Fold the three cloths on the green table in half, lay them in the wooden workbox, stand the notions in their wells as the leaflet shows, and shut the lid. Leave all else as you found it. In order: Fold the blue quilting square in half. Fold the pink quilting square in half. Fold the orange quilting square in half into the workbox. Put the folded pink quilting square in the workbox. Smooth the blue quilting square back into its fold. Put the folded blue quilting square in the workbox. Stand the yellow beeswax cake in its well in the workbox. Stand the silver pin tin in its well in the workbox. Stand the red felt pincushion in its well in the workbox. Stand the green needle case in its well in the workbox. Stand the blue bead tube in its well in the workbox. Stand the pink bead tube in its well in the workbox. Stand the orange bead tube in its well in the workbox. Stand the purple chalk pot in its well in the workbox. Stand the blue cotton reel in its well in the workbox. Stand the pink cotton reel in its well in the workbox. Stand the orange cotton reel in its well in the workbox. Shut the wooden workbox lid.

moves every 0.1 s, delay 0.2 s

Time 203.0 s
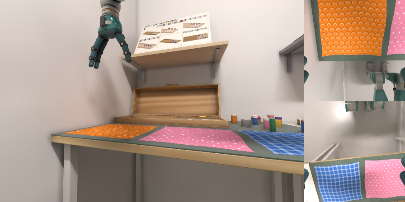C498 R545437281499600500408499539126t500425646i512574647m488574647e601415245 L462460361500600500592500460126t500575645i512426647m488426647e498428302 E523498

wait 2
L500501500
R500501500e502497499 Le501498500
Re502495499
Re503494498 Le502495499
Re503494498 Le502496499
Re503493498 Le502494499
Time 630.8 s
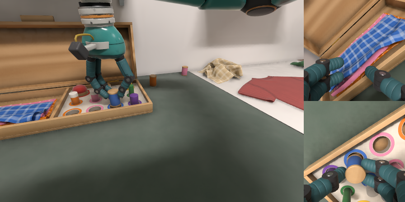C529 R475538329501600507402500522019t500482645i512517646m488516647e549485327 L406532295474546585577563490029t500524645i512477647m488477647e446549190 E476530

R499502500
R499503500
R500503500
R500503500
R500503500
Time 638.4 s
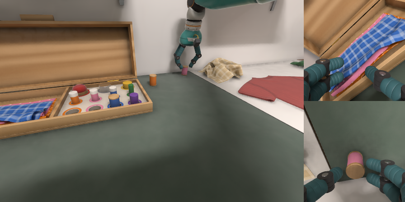C529 R539541407498598517401500488033t500475645i512524646m488524647e570478328 L405531295474546585577563490029t500524645i512477647m488477647e446549191 E476530

hold
hold
hold
hold
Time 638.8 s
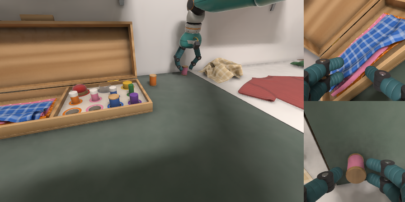C529 R539543406498598517401500488033t500475645i512524646m488524647e570479328 L405531295474546585577563490029t500524645i512477647m488477647e446549191 E476530

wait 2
R499499501
hold
R500500500
hold
Rt500504500i500497500m500495500
Rt500505500i500496500
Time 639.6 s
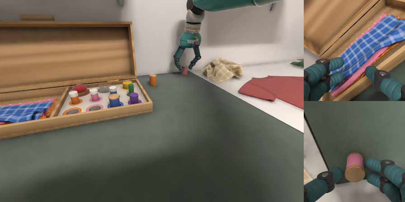C529 R539543407498598517401500488033t500475645i512524646m488524647e569479328 L405531295474546585577563490029t500524645i512477647m488477647e446549191 E476530

Rm500495500
Rt500505500i500496500m500495500
Rt500505500i500496500m500495500
Rt500505500i500496500m500494500
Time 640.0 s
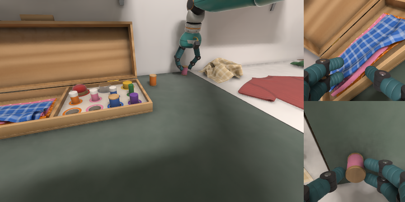C529 R539543407498598517401500488025t500479645i512521646m488520647e569479328 L405531295474546585577563490029t500524645i512477647m488477647e446549191 E476530

Rt500501499i500501500m500499499
Rt500504498i500498499m500497498
Rt500506498i500497499m500496498
Ri500496499
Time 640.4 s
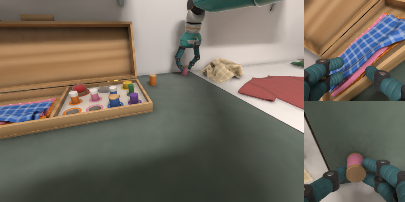C529 R539543407498598517401500488020t500482646i512519647m488517647e569479328 L405531295474546585577563490029t500524645i512477647m488477647e446549191 E476530

Rt500504499
Rm500495499
hold
hold
hold
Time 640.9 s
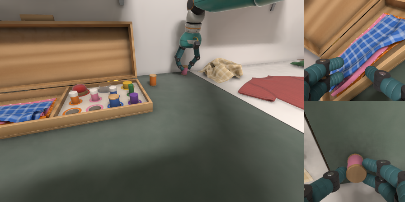C529 R539543407498598517401500488019t500483645i512519646m488517647e569479328 L405531295474546585577563490029t500524645i512477647m488477647e446549191 E476530

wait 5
R499493498
R498487495e507491500
R496487490499500500500e511491499
R495491485498501500500
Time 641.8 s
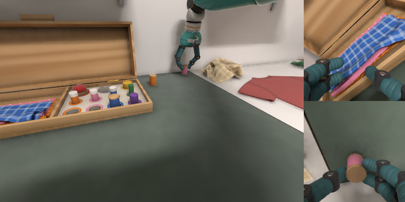C529 R538541406498598517401500488019t500482645i512519646m488517647e570478328 L405531295474546585577563490029t500524645i512477647m488477647e446549190 E476530

R493497479497502500500
R490495475498502501500
R489497471497502500500
R489497470497502500500
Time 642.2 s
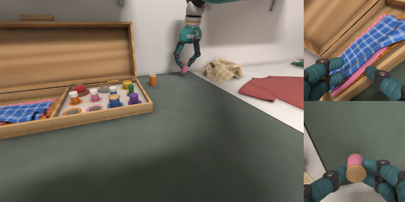C529 R536538399498599515401500489019t500482645i512519646m488517647e576476327 L406532295474546585577563490029t500524645i512477647m488477647e446549190 E476530

R487496469497502501500
R487496467496502501500
R486496465496502501500
R486496465497503500500
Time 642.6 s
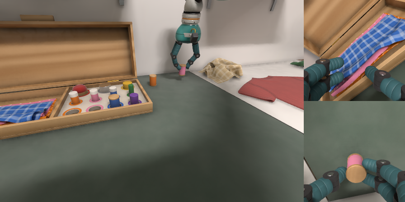C529 R530536385498599511400499492019t500482645i512519646m488517647e583476325 L406532295474546585577563490029t500524645i512477647m488477647e446549190 E476530

R483496463498503500500
R481496462499503500500e505496498
R480496462499504500500
R480495462499504500500
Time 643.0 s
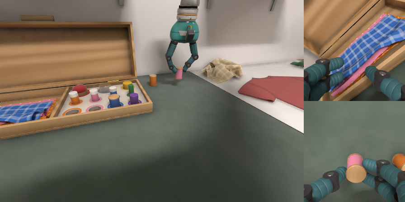C529 R524534370498600508400498496019t500482645i512519646m488517647e587476324 L405532295474546585577563490029t500524645i512477647m488477647e446549190 E476530

R480496461499504500500
R480495461500504501500
R480495461500504501500
R479496462500504500500
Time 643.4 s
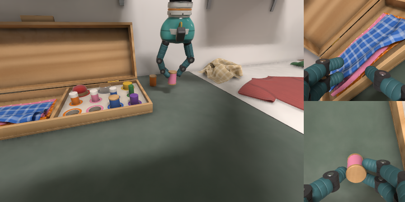C529 R515533353499600508400498503019t500482645i512519646m488517647e587475324 L406532295474546585577563490029t500524645i512477647m488477647e447549190 E476530

R476496466500504500500
R472496470499504500500
R467497474499505500500
R463498478500506500500
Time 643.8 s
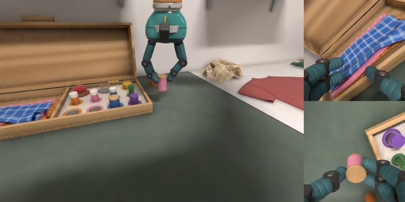C529 R506531337498600509400498509019t500482645i512519646m488517647e582477325 L406532295474546585577563490029t500524645i512477647m488477647e447549190 E476530

R463498482500505500500e461503507
R464498484500505500500
R465499487500504500500
R465499490500503500500
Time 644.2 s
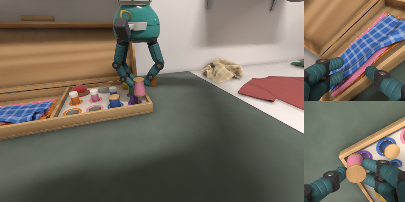C529 R490530328499600508401498516019t500482645i512519646m488517647e567480328 L406532295474546585577563490029t500524645i512477647m488477647e447549190 E476530

R466500493
R468501495500501501500
R470503497500502501500
R472505499
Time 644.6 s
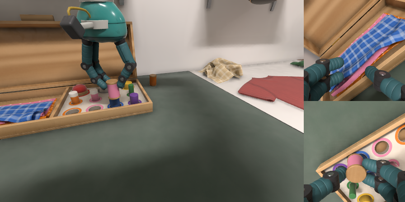C529 R475529324500600508402499520019t500482645i512519646m488517647e551481329 L405531295474546585577563490029t500524645i512477647m488477647e446549191 E476530

R477508501
R483512503
R491515505
R496516504
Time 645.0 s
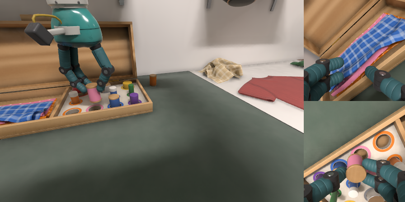C529 R465532324500600507402498522019t500482645i512519646m488517647e539482327 L405531295474546585577563490029t500524645i512477647m488477647e446549191 E476530

R499510502
hold
R500500501501500500500
hold
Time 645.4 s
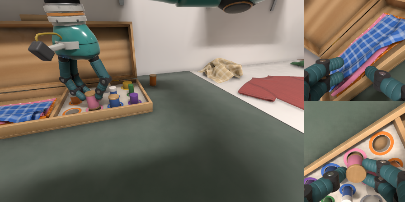C529 R463537325500600507402498522019t500482645i512519646m488517647e537484326 L405531295474546585577563490029t500524645i512477647m488477647e446549190 E476530

hold
R500501499
hold
R500502499
R500503499
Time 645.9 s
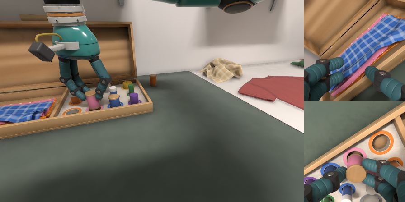C529 R463537326500600508402498522019t500482645i512519646m488517647e537484326 L405531295474546585577563490029t500524645i512477647m488477647e446549190 E476530

R500504500
R500504500
R500504500
R500504500
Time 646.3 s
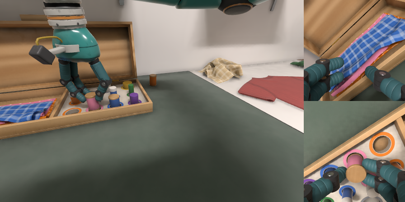C529 R463539325500600508402498522019t500482645i512519646m488517647e537485325 L405531295474546585577563490029t500524645i512477647m488477647e446549190 E476530

R500504500
R500504500
R500503500
R500503500
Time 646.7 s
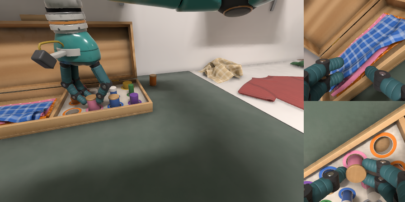C529 R463540325500600508402498522019t500482645i512519646m488517647e537486325 L405531295474546585577563490029t500524645i512477647m488477647e446549190 E476530

hold
R500502500
hold
hold
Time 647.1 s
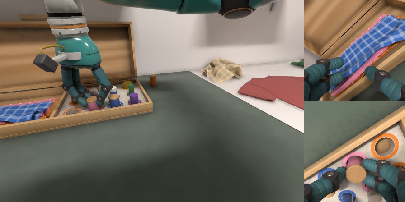C529 R463542325500600508402498522019t500482645i512519646m488517647e537487325 L405531295474546585577563490029t500524645i512477647m488477647e446549190 E476530

hold
Rt500502499i500498499m500498499
Rt500499500i500499500m500499500
Rt500499500i500502500m500502500
Rt500498500i500503500m500503500
Rt500496500i500505500m500504500
Rt500495500i500505500m500506500
Ri500502500
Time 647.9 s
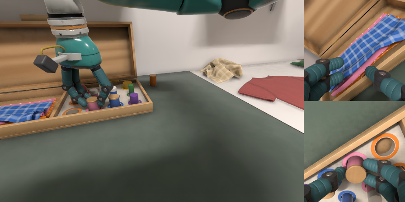C529 R463542325500600508402498522023t500480645i512521646m488519647e537487325 L406532295474546585577563490029t500524645i512477647m488477647e446549190 E476530

Rm500503500
Rt500499500
Rt500499500
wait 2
R500497500
R500493500
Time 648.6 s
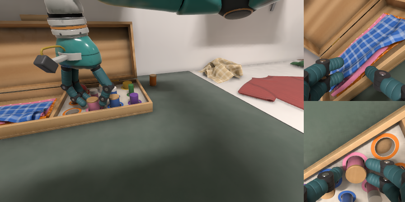C529 R463542325500600508402498522032t500475646i512524646m488524647e537487325 L405531295474546585577563490029t500524645i512477647m488477647e446549190 E476530

R500489500
R501488500
R504489501500499500500
R509490501499498499500
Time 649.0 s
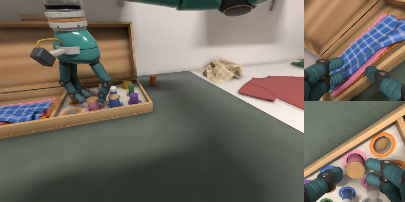C529 R463538325500600508402498522032t500475646i512524646m488524647e537486325 L405531295474546585577563490029t500524645i512477647m488477647e446549190 E476530

R515493502499495499500
R520495503500493499500e519493505
R525497505499492499500
R528498506499491499500
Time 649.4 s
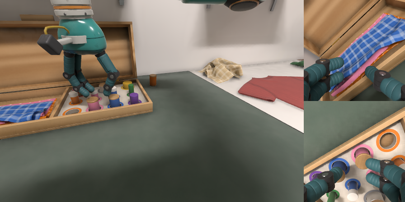C529 R467535326500600508401499517032t500475646i512524646m488524647e540484327 L405531295474546585577563490029t500524645i512477647m488477647e446549190 E476530

R531500509499490499500
R533499512499489499500
R536500516499488499500
R538500519500488500500
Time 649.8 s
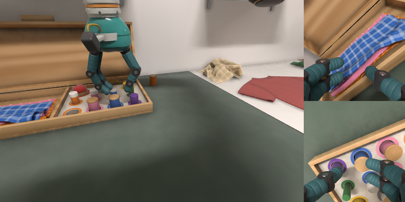C529 R480534329500600507400500503032t500475646i512524646m488524647e552482328 L406532295474546585577563490029t500524645i512477647m488477647e446549190 E476530

R538501520500488500500
R535501521500487500500
R528501525499487499500
R520500530500488499500
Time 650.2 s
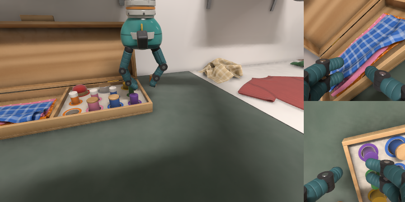C529 R496534337499600507401500485032t500475646i512524646m488524647e569480328 L406532295474546585577563490029t500524645i512477647m488477647e446549190 E476530

R513500532500488500500
R510500533500488500500
R508500532500488500500
R506500531500489500500
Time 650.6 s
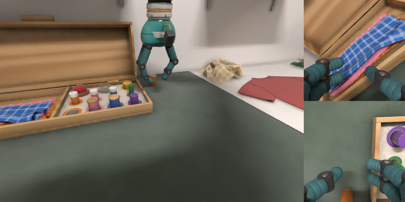C529 R504534350498600506406500467032t500475646i512524646m488524647e577477327 L405532295474546585577563490029t500524645i512477647m488477647e446549190 E476530

R501500530500491500500
R495500530500493500500
R492500528501495500500
R491500525501496500500
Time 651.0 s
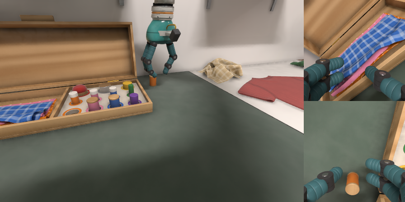C529 R505535363496600505412499453032t500475646i512524646m488524647e575476327 L406532295474546585577563490029t500524645i512477647m488477647e446549190 E476530

R492500522501496500500
R493499520500497500500
R496500512
R498500504501499500500
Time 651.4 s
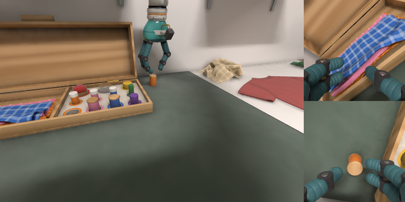C529 R502535374496600506415500447032t500475646i512524646m488524647e567477329 L406532295474546585577563490029t500524645i512477647m488477647e446549190 E476530

hold
hold
hold
hold
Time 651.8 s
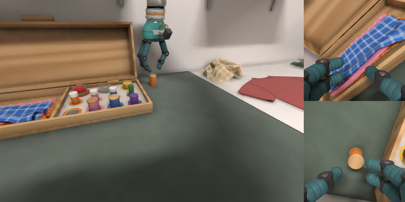C529 R501535376496600506416500446032t500475646i512524646m488524647e564476329 L406532295474546585577563490029t500524645i512477647m488477647e446549190 E476530

R500502500t500499500i500501501m500501500e500497500
R500503499
R500505499i500501500
R500507499
R500508500
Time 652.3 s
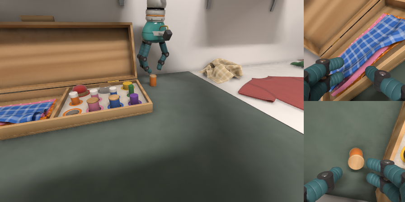C529 R501535376496600506416500446033t500474646i512524647m488525647e564476329 L405532295474546585577563490029t500524645i512477647m488477647e446549190 E476530

R501508500
R501508499
R500508500
R499508500
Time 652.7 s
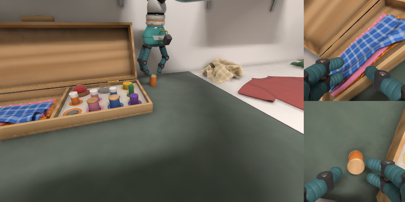C529 R501539375496600506416500446034t500474646i512525646m488525647e564478329 L406532295474546585577563490029t500524645i512477647m488477647e447549190 E476530

R500507500
R500506500
R500505500
hold
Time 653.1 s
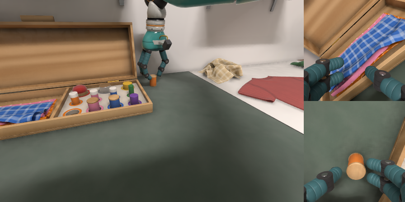C529 R501542375496600506416500446034t500474646i512525646m488525647e564479328 L406532295474546585577563490029t500524645i512477647m488477647e447549190 E476530

hold
hold
Rt500505500i500495500m500494500
hold
Rt500505500m500494500
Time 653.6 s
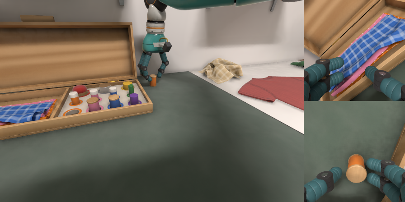C529 R501543375496600506416500446034t500474646i512525646m488525647e564480328 L406532295474546585577563490029t500524645i512477647m488477647e447549190 E476530

Rt500505500i500495500m500494500
Rt500505500i500495500m500494500
Rt500502500m500497500
Rt500502499i500499500m500498499
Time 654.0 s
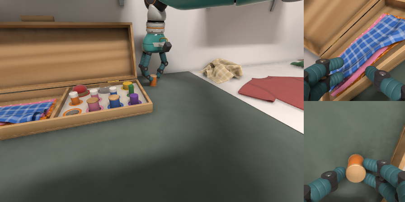C529 R501543375496600506416500446021t500480646i512519647m488518647e564480328 L406532295474546585577563490029t500524645i512477647m488477647e447549190 E476530

Rt500506498i500498499m500496498
Ri500497499m500495498
Rt500507498i500496498
Rt500506498
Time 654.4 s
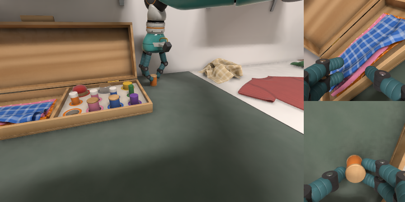C529 R501543375496600506416500446019t500481646i512518647m488517647e564480328 L406532295474546585577563490029t500524645i512477647m488477647e447549190 E476530

hold
Ri500496499
hold
hold
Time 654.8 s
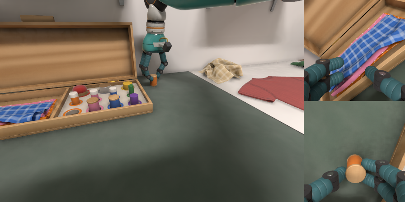C529 R501543375496600506416500446018t500482645i512518646m488517647e564480328 L406532295474546585577563490029t500524645i512477647m488477647e447549190 E476530

hold
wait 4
R501493498
R502487495500501500500
R504486490499503500500
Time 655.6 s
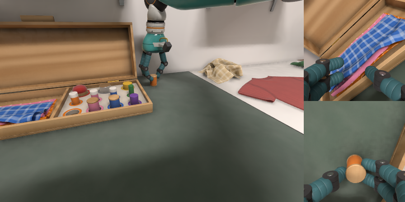C529 R501543375496600506416500446018t500482645i512518646m488517647e564480328 L406532295474546585577563490029t500524645i512477647m488477647e447549190 E476530

R507490484498506500500
R510492479497508500500
R512493476497509500500
R512494471497509500500
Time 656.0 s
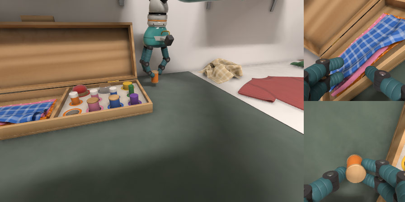C529 R503538371496600505413499450018t500482645i512518646m488517647e568478328 L406532295474546585577563490029t500524645i512477647m488477647e447549190 E476530

R510494468497510501500
R504493465498510501500e517495497
R498493464499510500500e511495498
R494493462499510500500e505497499
